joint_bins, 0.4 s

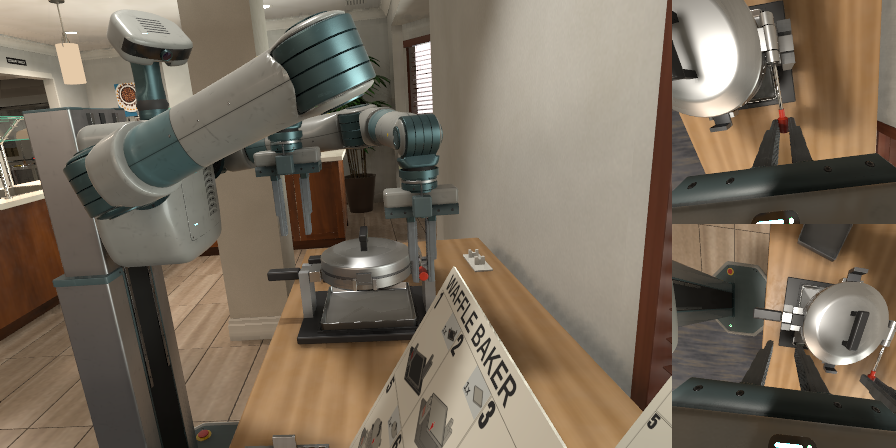R joints 109 23 -87 139 -71 84 27, 344 -64 994, 0 0 -100, 100 -3 0, 40. L joints 96 -6 -94 74 -83 87 167, 593 -159 912, 0 0 -100, 100 -3 0, 16. Torso joints 632. Base. Camera 500 -920 1217, -8 97 -25, 99 6 -9

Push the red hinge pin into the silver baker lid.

128 128 128 128 128 128 128 79 128 133 128 133 128 128 129 0 128 128 128 128
